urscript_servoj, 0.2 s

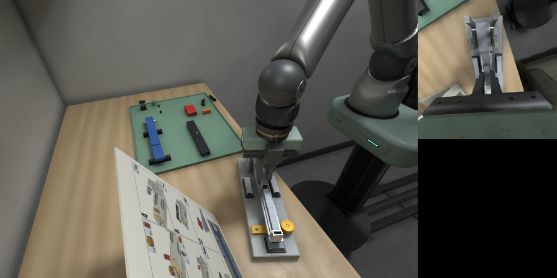R joints -5 36 16 95 -12 50 -43, 565 156 80, 0 0 -100, -94 35 0, 12. Torso joints 486. Camera 801 447 469, -26 -74 -62, -94 35 -2
servoj([-0.0802, 0.6242, 0.2865, 1.6662, -0.2169, 0.8784, -0.7573])
rq_move(228)
set_torso([0.486])

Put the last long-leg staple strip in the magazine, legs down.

servoj([-0.0837, 0.6272, 0.2866, 1.6607, -0.2174, 0.8811, -0.7543])
rq_move(234)
